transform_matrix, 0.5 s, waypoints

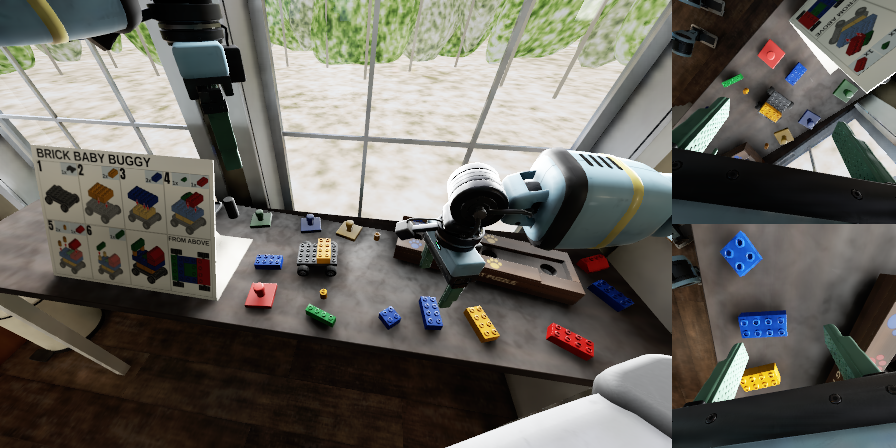R 430 -281 881, 0 0 -100, 99 -13 0, 81. L 580 49 1139, 0 1 -100, 98 19 0, 110. Base. Camera 204 -21 1292, 72 -18 -67, -25 -97 0
right matrix: 0.125 0.992 -0.001 0.430 0.992 -0.125 0.002 -0.281 0.002 -0.001 -1.000 0.881; gripper: 0.081
left matrix: -0.186 0.983 0.003 0.580 0.983 0.186 0.008 0.049 0.007 0.004 -1.000 1.139; gripper: 0.110
base: 0.000 0.000 0.000

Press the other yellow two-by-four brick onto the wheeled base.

right matrix: 0.074 0.997 -0.014 0.357 0.997 -0.074 -0.001 -0.363 -0.002 -0.014 -1.000 0.862
left matrix: -0.186 0.983 0.003 0.580 0.983 0.186 0.009 0.049 0.008 0.004 -1.000 1.139
